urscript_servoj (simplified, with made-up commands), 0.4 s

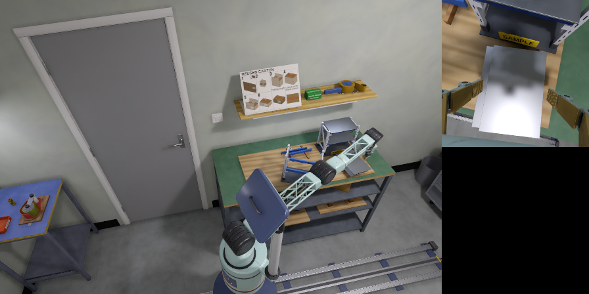R joints 11 -84 4 14 -96 -72, -1100 133 68, -11 -22 -97, -89 45 0, 169. Torso joints 78. Base. Camera 573 574 1678, -47 -56 -68, -72 69 -8
servoj([0.1863, -1.4619, 0.0753, 0.2364, -1.6788, -1.2533])
rq_move(10)
set_torso([0.078])
set_base([0.000, 0.000, 0.0000])

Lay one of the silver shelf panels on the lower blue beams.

servoj([0.1861, -1.4616, 0.0728, 0.2363, -1.6776, -1.2537])
rq_move(67)
